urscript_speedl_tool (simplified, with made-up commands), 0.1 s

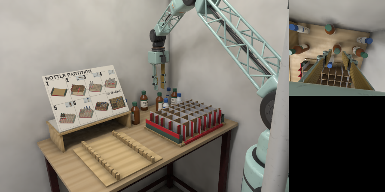R 89 425 1512, 1 100 -1, 78 0 62, 48. Camera 620, -1 31 95, 100 4 0

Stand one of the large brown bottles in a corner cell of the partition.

speedl(in_tool([0.004, 0.000, 0.014, 0.00, 0.00, 0.00]), a=5)
rq_move(185)
